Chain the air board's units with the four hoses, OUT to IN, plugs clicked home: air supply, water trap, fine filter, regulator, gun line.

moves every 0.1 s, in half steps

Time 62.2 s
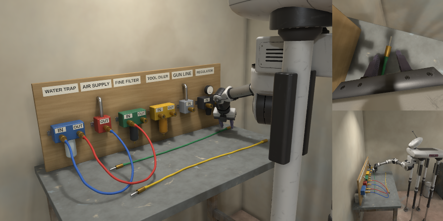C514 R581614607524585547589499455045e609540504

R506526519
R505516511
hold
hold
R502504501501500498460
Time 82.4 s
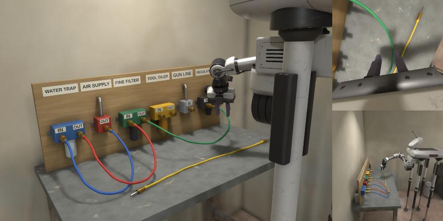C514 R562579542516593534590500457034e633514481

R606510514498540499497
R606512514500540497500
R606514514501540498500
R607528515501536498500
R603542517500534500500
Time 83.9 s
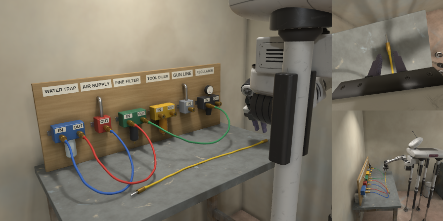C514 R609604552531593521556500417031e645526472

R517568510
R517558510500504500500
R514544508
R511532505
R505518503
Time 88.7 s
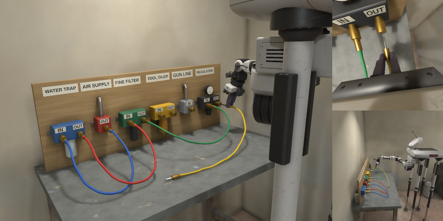C514 R580583595479593531583500556014e625532493

R499496502498498499500
R498494503497496498500
R494492505497496498500
R491496509
R492498511
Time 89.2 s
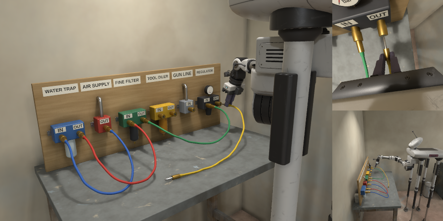C514 R579581597480594529582500558014e622531495

R494500513
R490500515
R485498521
R484498523
R485500521
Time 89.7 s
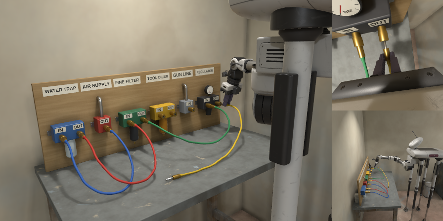C514 R577582599480594527582500558014e618532498

R480500528
R478500534504500501500
R478500534
R481498531
R480498532
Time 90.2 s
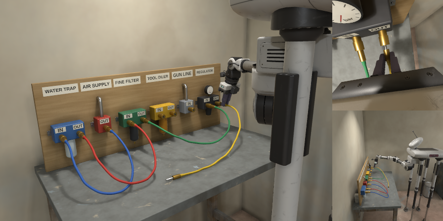C514 R576582601481595525582501558014e612532501

R476498537
R477498535
R481498530
hold
hold
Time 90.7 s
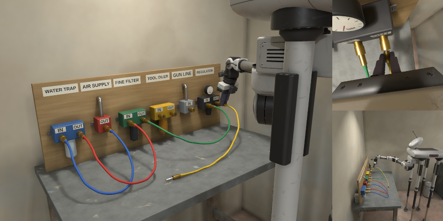C514 R574582604481595525582501558014e609532503

hold
R495498511
R499498502509500504510
R500496500508500503507
R500496500
hold
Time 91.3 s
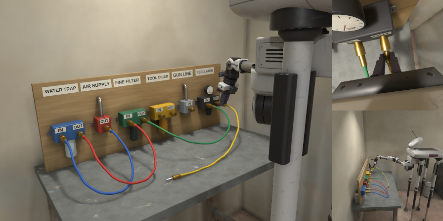C514 R574582604481594528582500558021e612532502

hold
hold
R502502497
R510502485
R519504474
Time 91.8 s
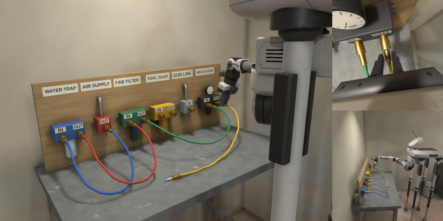C514 R574582603480594529582500558021e614532501

R521504471
R516502474
R508502486
R503500495
hold
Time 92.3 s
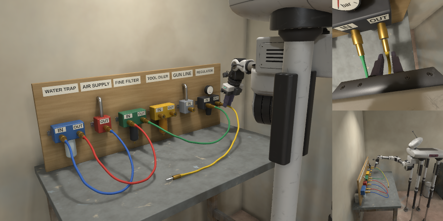C514 R578582598480594529582499558021e620532497

R500500500499500502479
hold
hold
hold
hold
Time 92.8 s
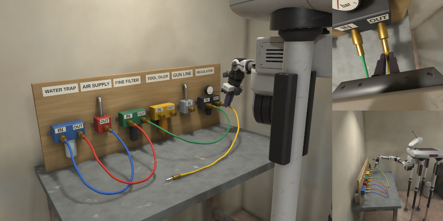C514 R578582598479594529582500558011e620532497

hold
hold
R497500505
R496500509
R492500514
R490502517
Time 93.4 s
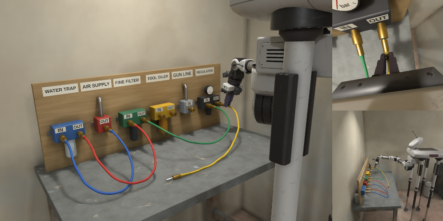C514 R578582598480594527581501558009e619532498

R485502521
R484502526
R481504531
R477504533
hold
